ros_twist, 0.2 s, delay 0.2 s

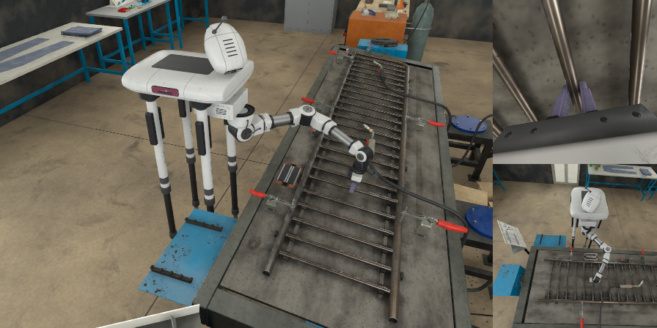R 806 111 16, -11 0 -99, 0 -100 0, 20. Base. Camera 822 -1481 1248, -29 76 -58, 94 35 -1

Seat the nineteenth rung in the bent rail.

twist: {linear: {x: -0.004, y: -0.001, z: -0.017}, angular: {x: 0.00, y: 0.00, z: 0.00}}
gripper: {position: 0.000}
cmd_vel: {linear: {x: 0.000, y: 0.000}, angular: {z: 0.00}}
